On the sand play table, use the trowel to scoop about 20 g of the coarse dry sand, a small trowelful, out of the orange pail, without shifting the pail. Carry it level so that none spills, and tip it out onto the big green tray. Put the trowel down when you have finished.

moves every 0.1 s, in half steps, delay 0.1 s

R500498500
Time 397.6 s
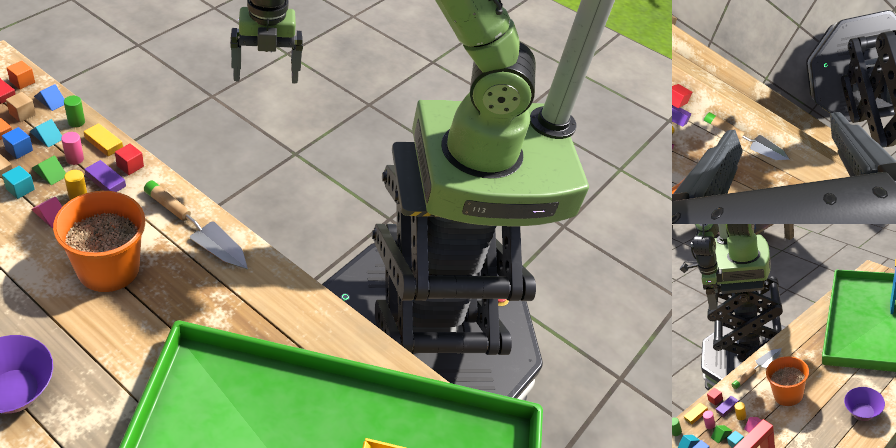C547 R489729547500600500600500505095e543637532

R497500497500506500500
R491500494501516502496
R484504488501528502500
R480510483501538502496
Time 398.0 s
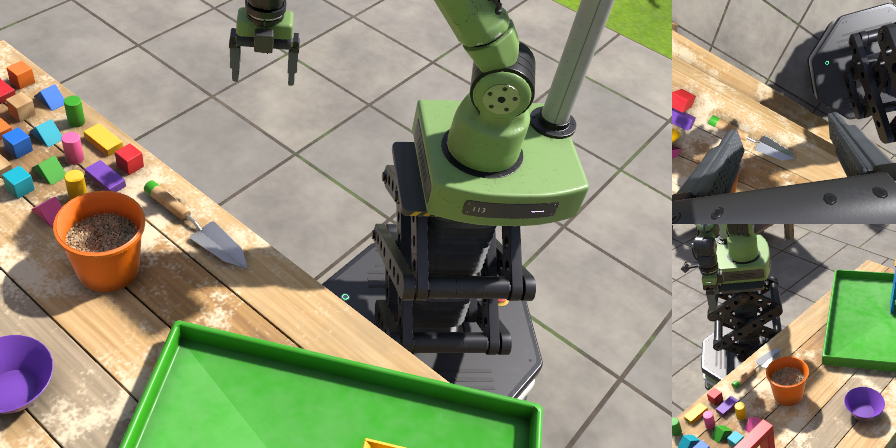C547 R486730546499600501599501490086e542638532

R470520478501550502500
R463528474503562505497
R460534472502568507500
R460538472501570506496
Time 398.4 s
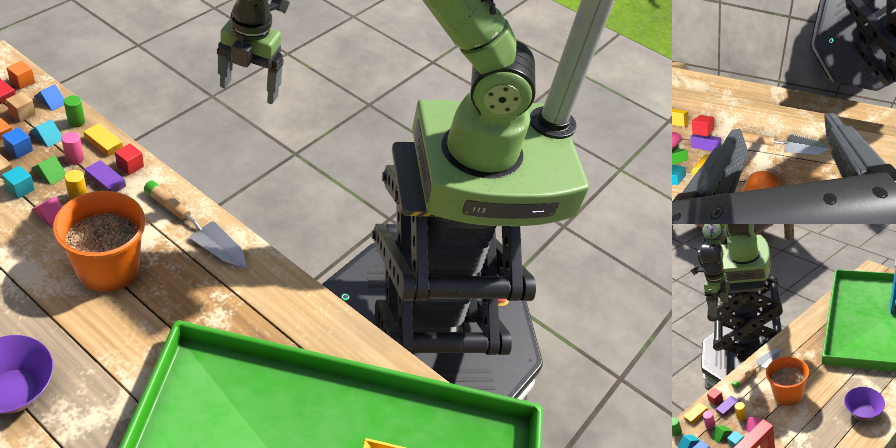C547 R478737540497600503584505447079e536642530

R460542472501570506500
R460544472500570508496
R460546470500570508500
R460548472500570508496
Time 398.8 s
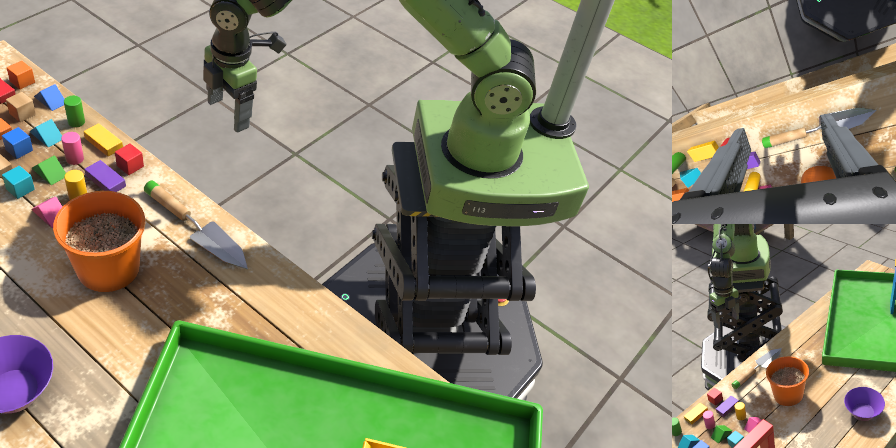C547 R469747534494600506546508412072e527651529

R460552472498570508500
R458554471498570510497
R460556472498570510500
R460558472498570510496
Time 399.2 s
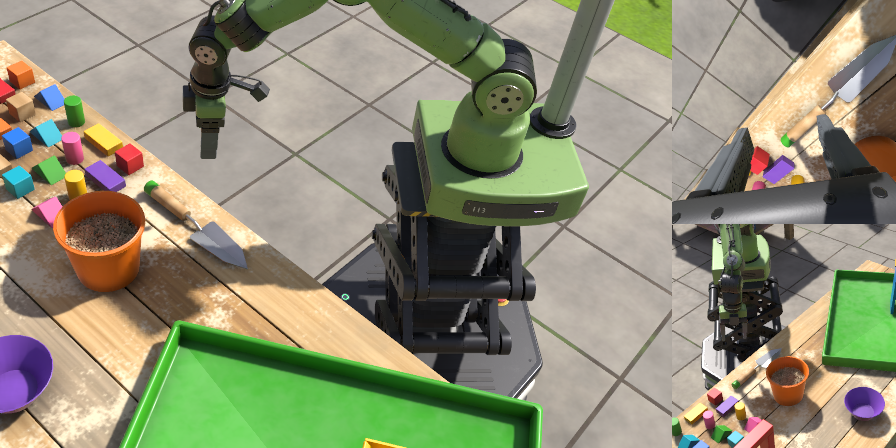C547 R460760528492599508495508400065e519663526

R460560472497568512500
R460562472497568512497
R465558475497564512500
R468550478498554510500
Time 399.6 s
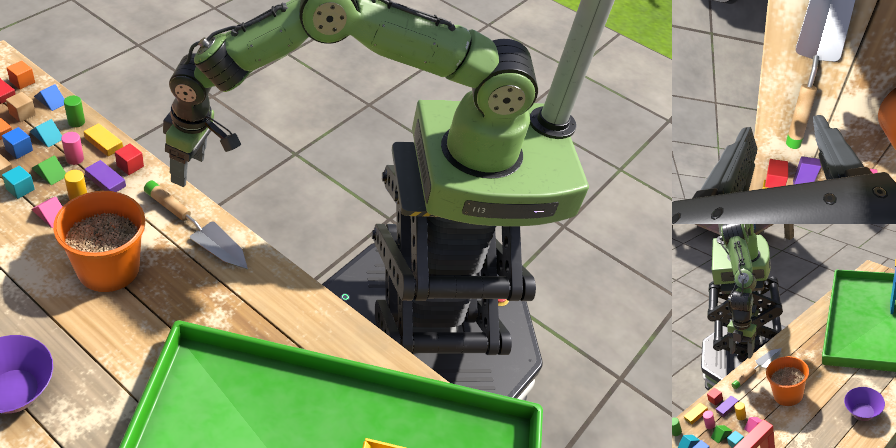C547 R453772523489599511453504412062e512678521

R475538484498542510500
R482528487496530507500
R491516494497518503500
hold
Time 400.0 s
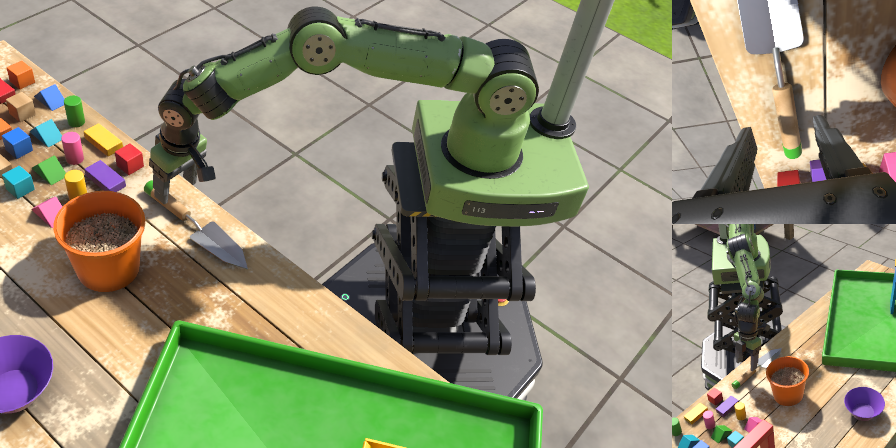C547 R448778520488599511433500426062e510688518

R500498498
hold
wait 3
R503494503
hold
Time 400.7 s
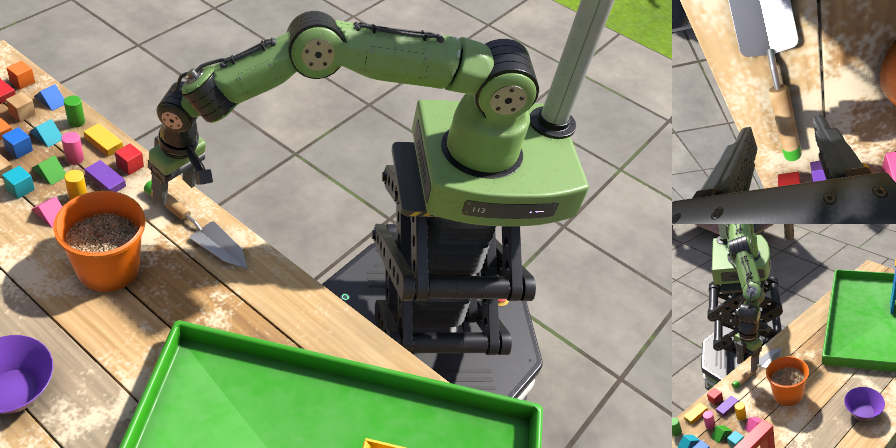C547 R448778520488599511433500426062e510688518

R502496500
hold
hold
R502506500
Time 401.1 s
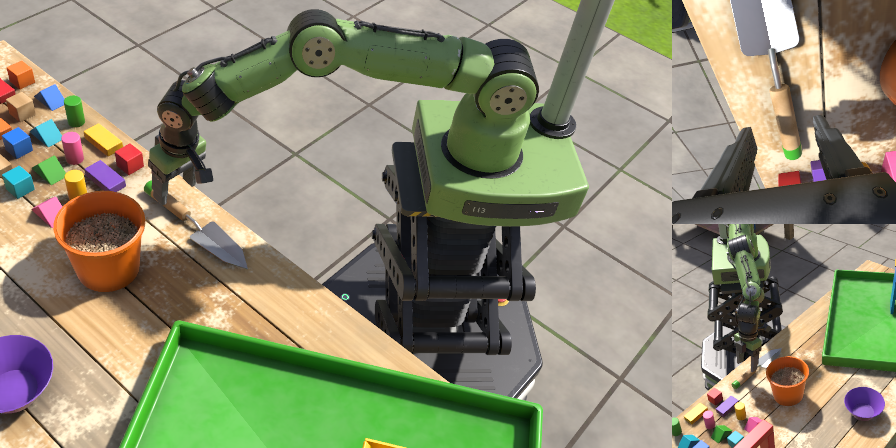C547 R448778520488599511433500426062e510688518

R502516499
R502530499
R500540498500502500492
R500540498
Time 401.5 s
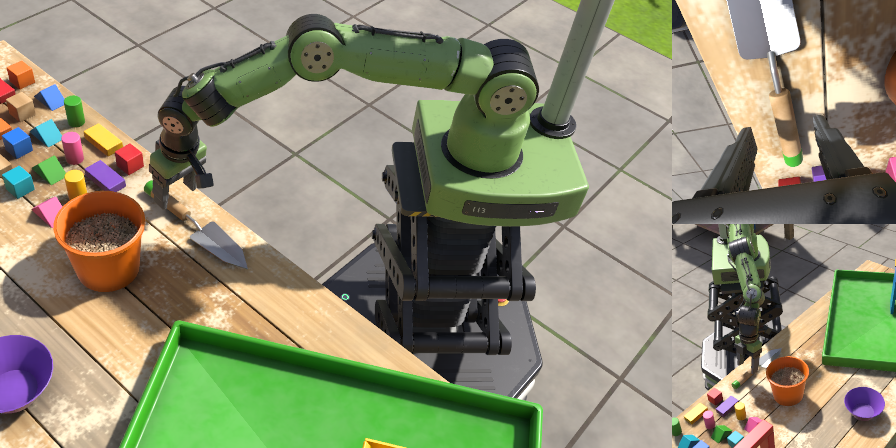C547 R449783520488599511433500426062e509693518

R500534498500500502486
R502524500
R502516500
hold
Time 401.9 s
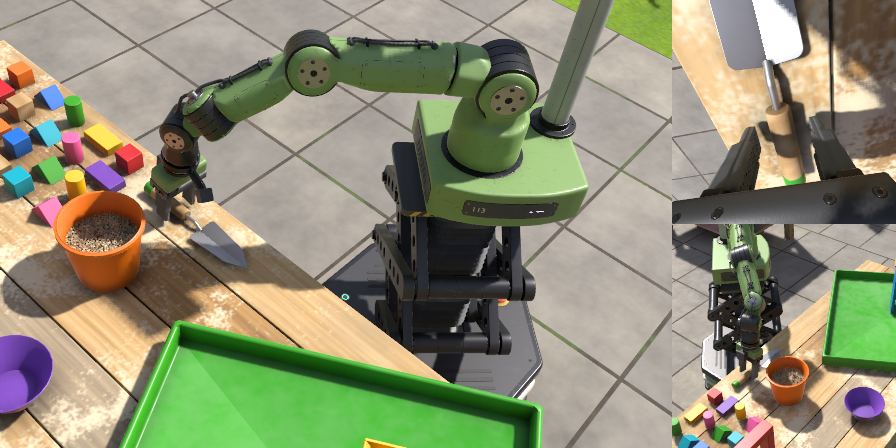C547 R449790520487599511432500426048e509698517

R500500500
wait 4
R502498500500500500460
R502498500500500500460
R502496500502500500460
hold
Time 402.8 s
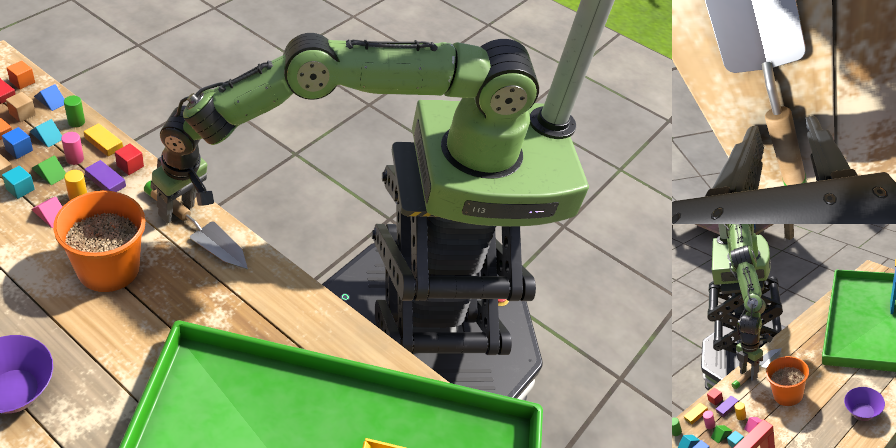C547 R448791520487599511432500426048e509698517

hold
R502498500500502500468
hold
hold
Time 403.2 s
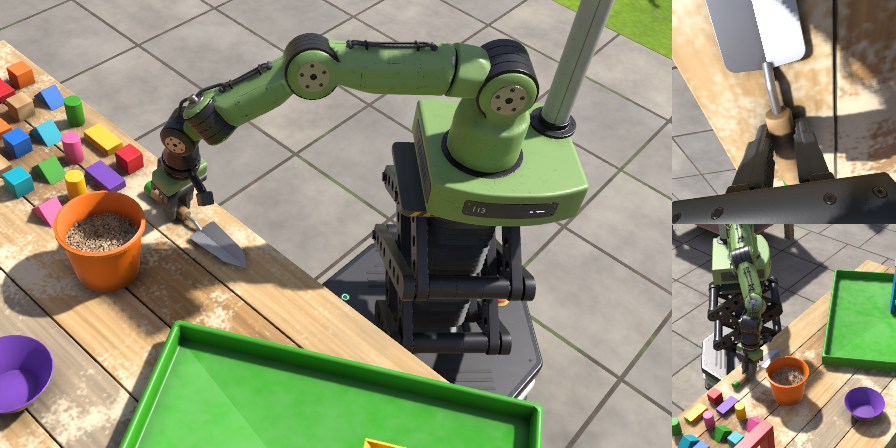C547 R448791520487598512432500427025e509698517

R502494499498502500500
R505484495498506500500
R508478492500516500500
R514476485502526499500
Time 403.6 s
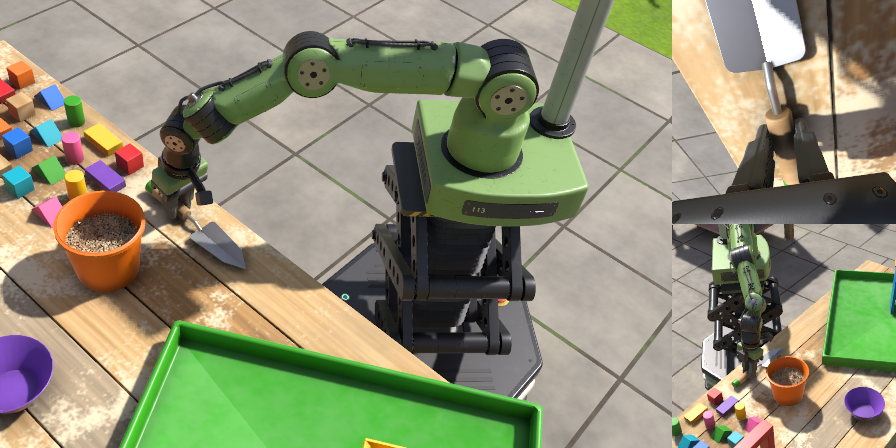C547 R450788518489599513426500433025e509696516

R519482482500532498500
R521490480500534498500
R521494480500534498500
R520496478500534498500e501516480
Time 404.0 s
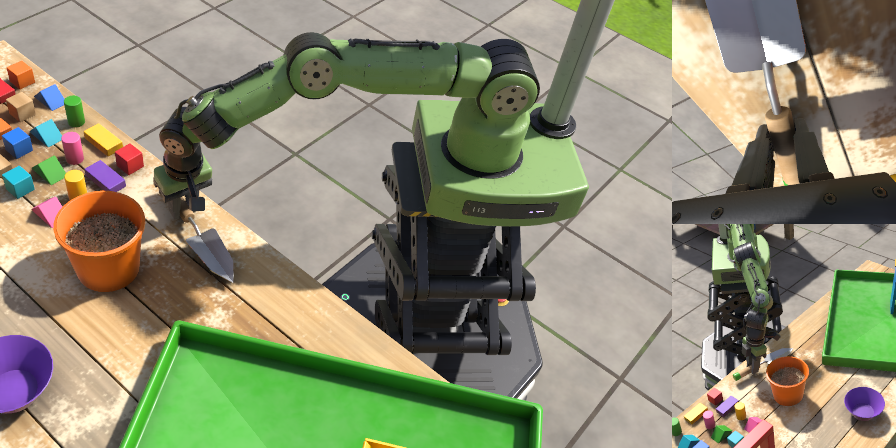C547 R453787514493599515413502451025e509696513

R519496480500534498500
R521498480501536496500
R521496480500534498500
R521496480500534498500
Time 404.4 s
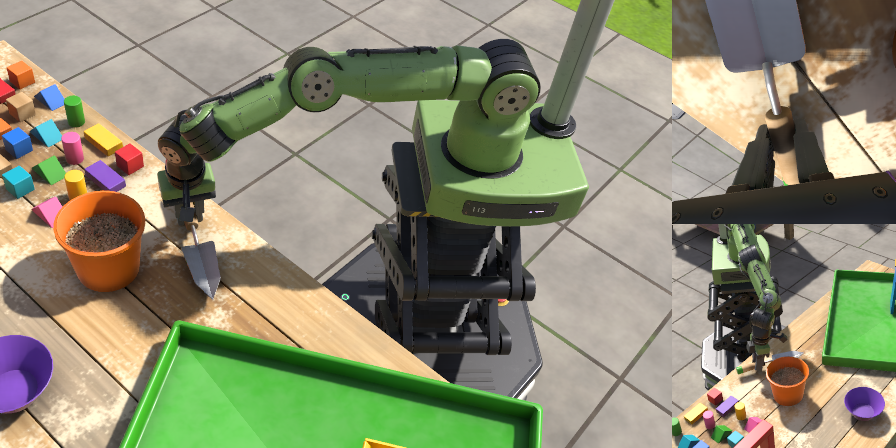C547 R458787509500599517403503478025e510699508

R519496480500534498500
R520498478500534498500
R521496480500534498500
R521496480500534498500
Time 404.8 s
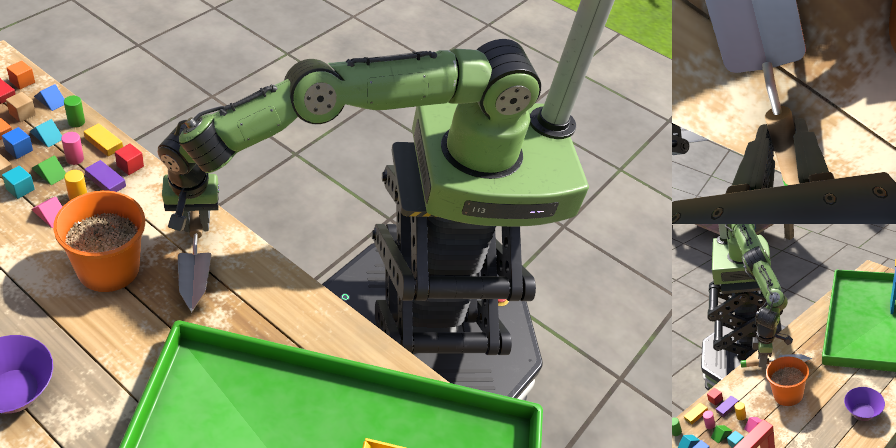C547 R462787505506599516400505504025e511702504

R519496480500534498500
R520496478500534498500
R519502480500532498500
R518510484500528498500
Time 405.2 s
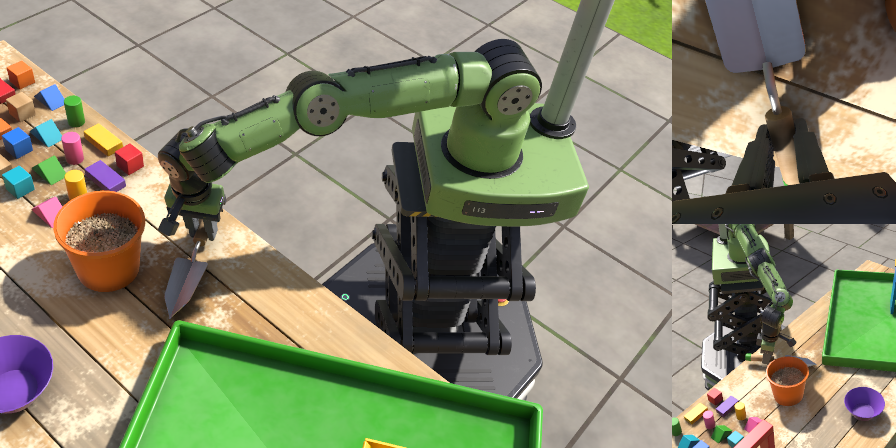C547 R465788500511598515404506528025e512705500

R513514489500522498500
R510514492500514500500
R505510495500508500500
hold
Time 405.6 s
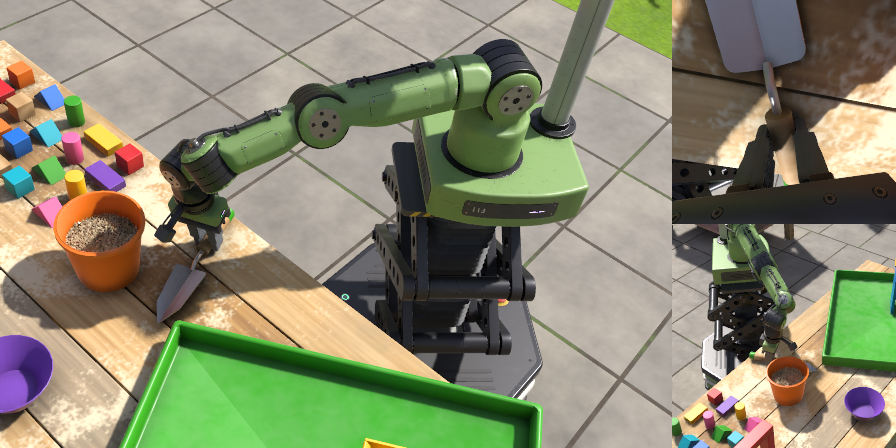C547 R467791499513598514408507538025e513709498

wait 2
R501496502500500500521
hold
R502498500
hold
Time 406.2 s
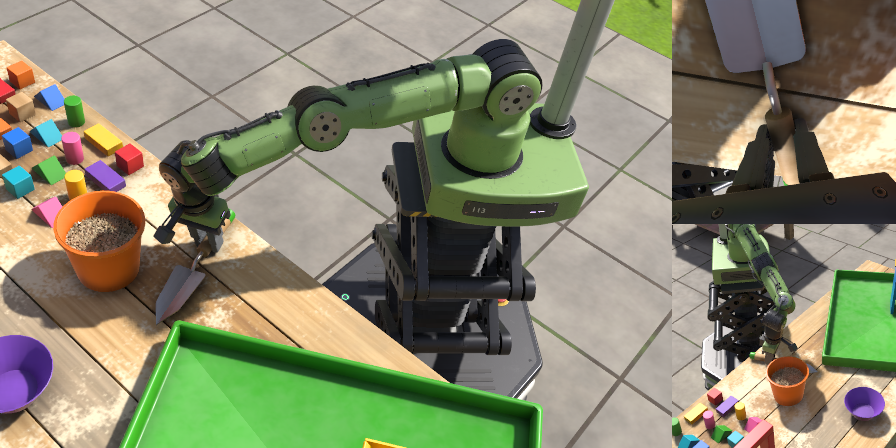C547 R467791499513598514408507538032e513709498

hold
hold
R501498502498500501500
R501500502495502505500
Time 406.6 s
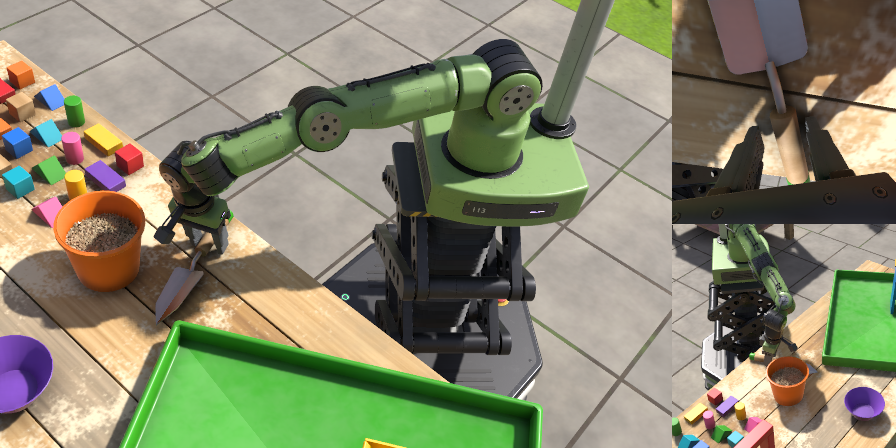C547 R467791499513598513408507538046e512709498

R501498504492502508500e488470542
R501496504486500513500
R497490503479500518500
R494486499474500521500
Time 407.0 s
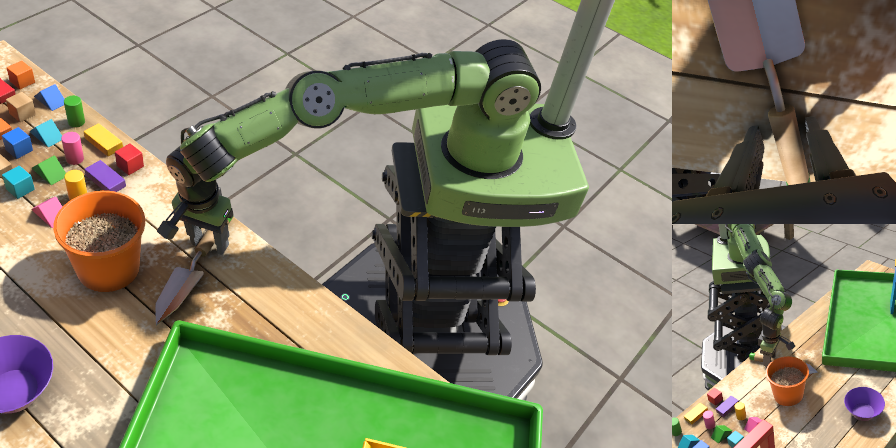C547 R467791499506600506408503538046e509702515

R495488495469500517500
R498492493466500514500
R499494494464500514500
R501494496464500514500
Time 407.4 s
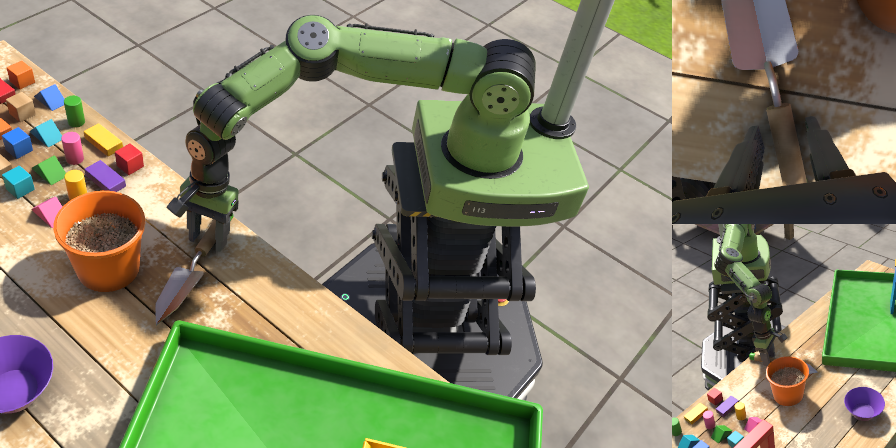C547 R466789499493598483407500538046e511700540

R501494496466500514500
R501494494466500514500
R501494494466500514500
R501494496466500514500
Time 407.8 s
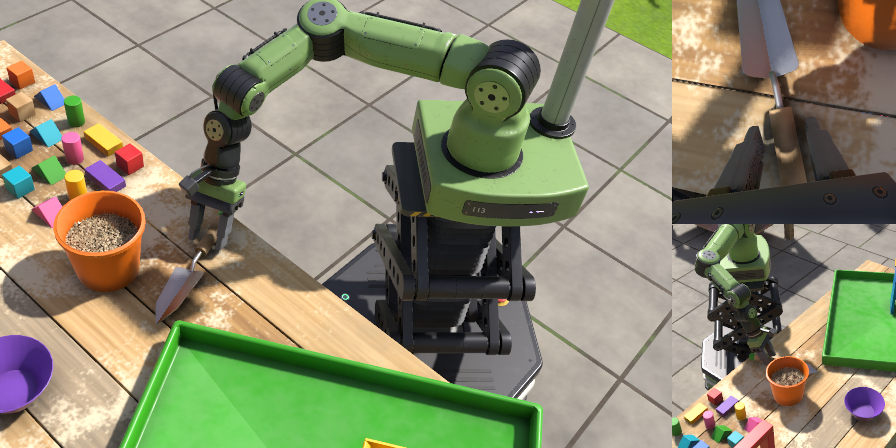C547 R465788498482588457408500538046e517706557

R499494496464500514500e539554561
R499494496464500512500
R499494496466500512500
R501494496468500515500
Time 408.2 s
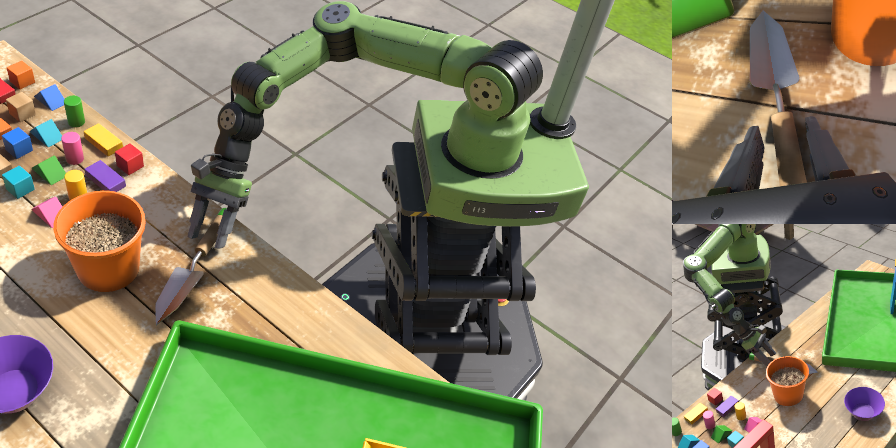C547 R465788497475574438408501538046e525717569

R501494494466500514500
R501494496470500511500
R499496498479500509497
R499500496488500505500
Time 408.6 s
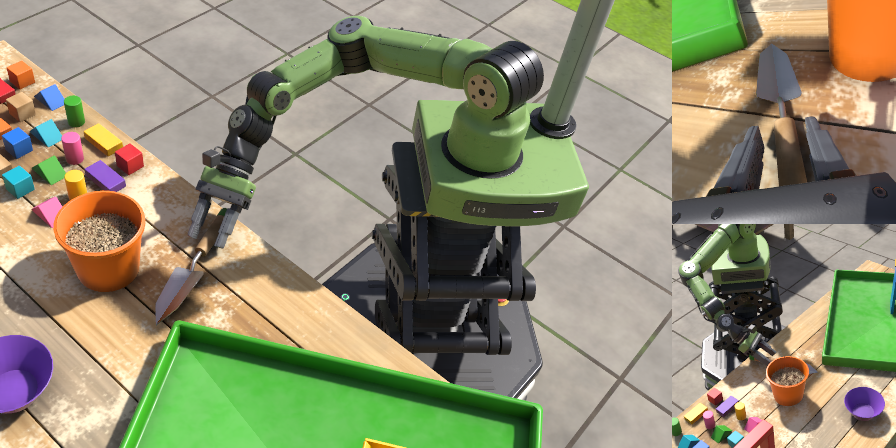C547 R465787496469556423408500538046e532727573

R498506491495500503494
R497508487e490498489
R496504483e484490488
R495498486
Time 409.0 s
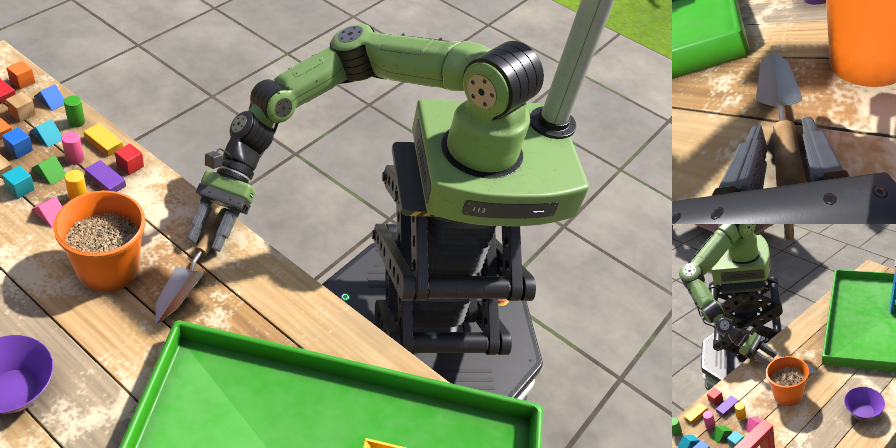C547 R464788494468553421407500538040e531728571

hold
R500498498
hold
hold
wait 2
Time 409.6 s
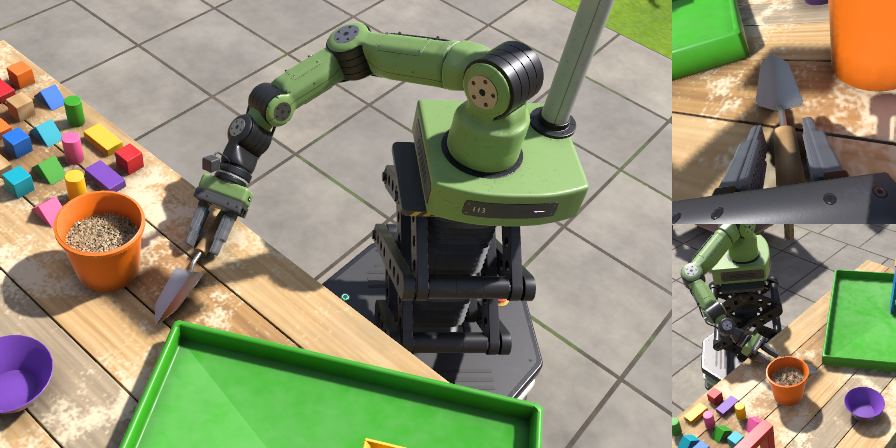C547 R464788493468553422408500538040e530728571

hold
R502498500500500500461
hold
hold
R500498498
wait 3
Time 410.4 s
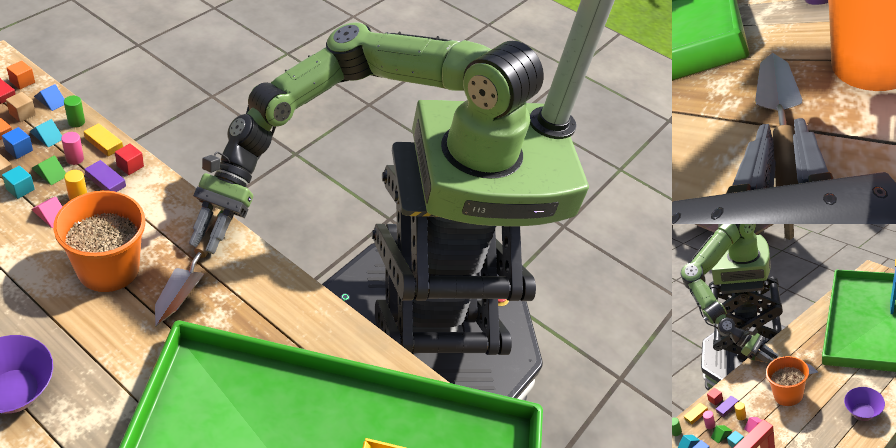C547 R464788493468553422408500538024e530728571

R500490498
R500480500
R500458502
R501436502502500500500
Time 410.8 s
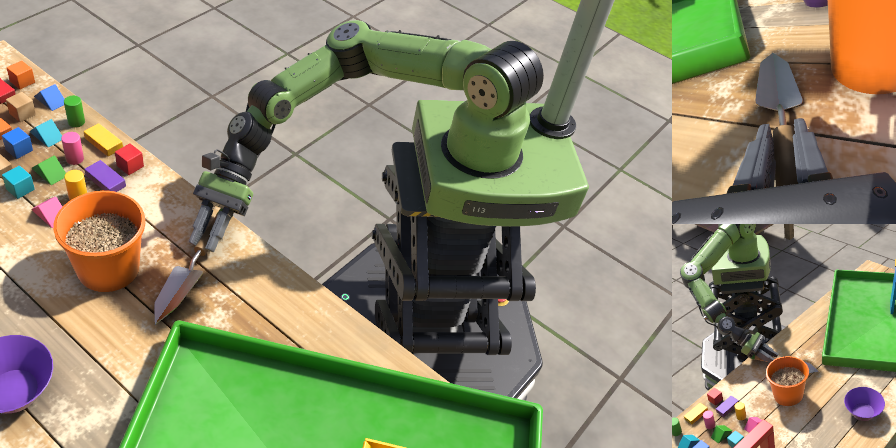C547 R463782493468553422408500538025e530725572

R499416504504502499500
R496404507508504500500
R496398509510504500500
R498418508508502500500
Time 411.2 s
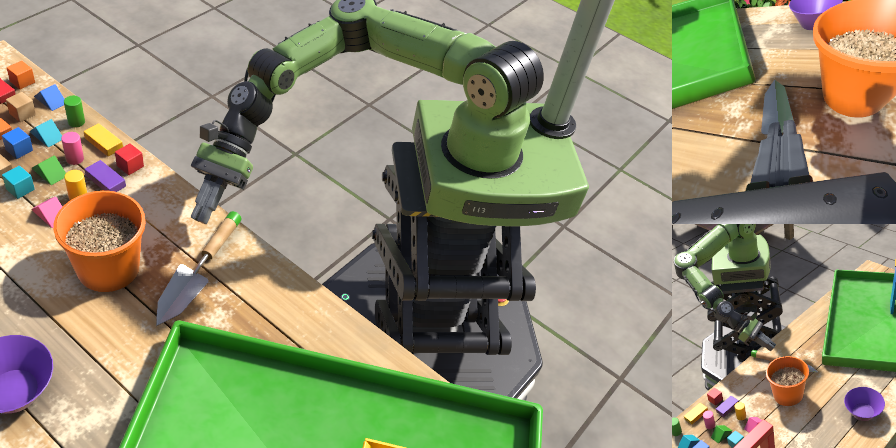C547 R463765495466557425409498540000e530710576

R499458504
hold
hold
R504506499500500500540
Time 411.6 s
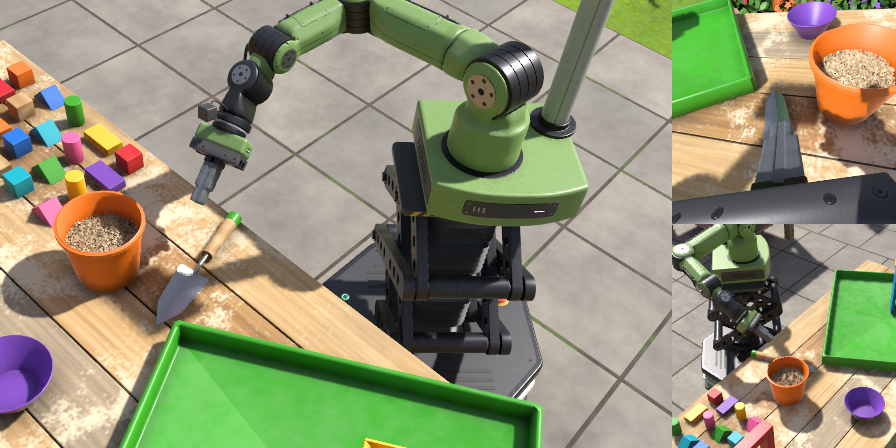C547 R462760495466558426409497541000e529705576

R506516499500500500540
R509532498498500500540
R511544498496500501540
R513550499496500501533
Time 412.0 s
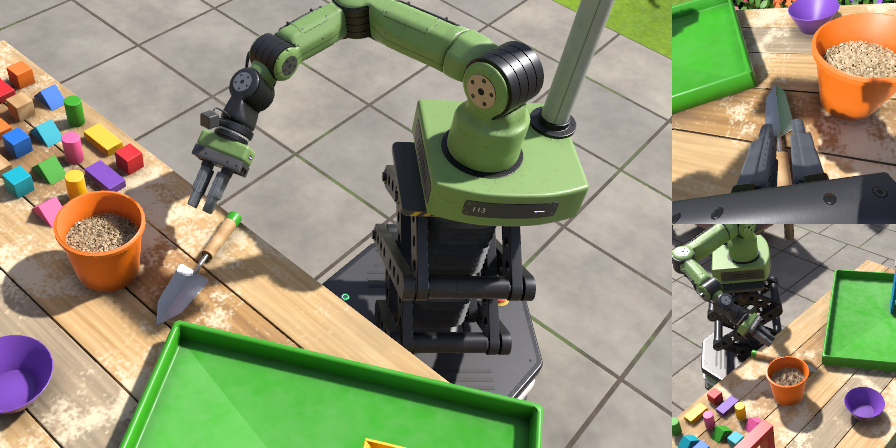C547 R464768495466557425409498541041e530710577

R513552499496500501516
R513552497496500501500
R513552497496500501496
R513552499496498499500
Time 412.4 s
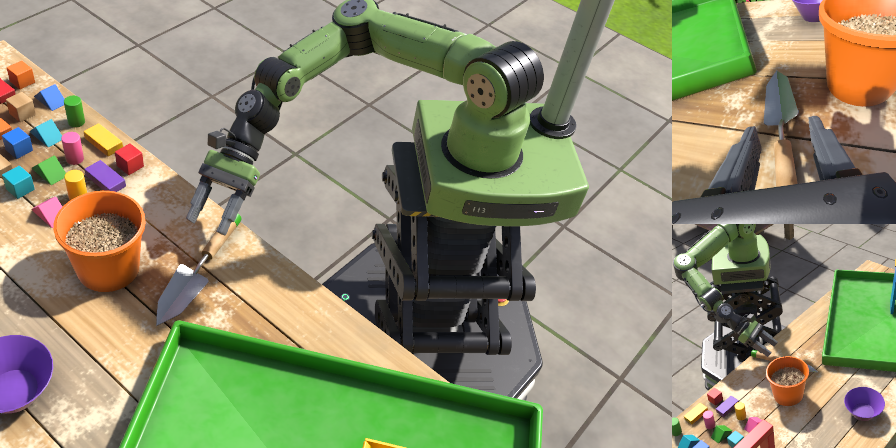C547 R467779495466554423409499540053e532720576

R513548497496498499495
R511538497
R507524498
R501516496500500500496
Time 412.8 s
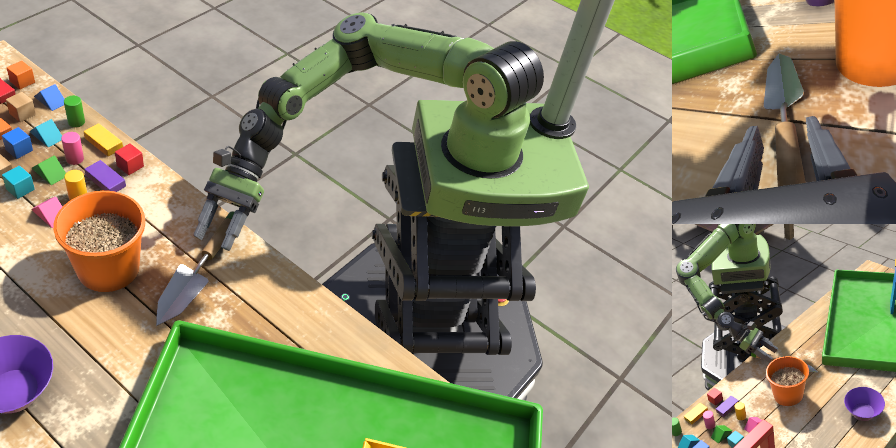C547 R468787494466553422408500540048e533726575

R498512491500500500492e492502490
R496506485e489502487
R494500484e490500489
R497498489e494500492
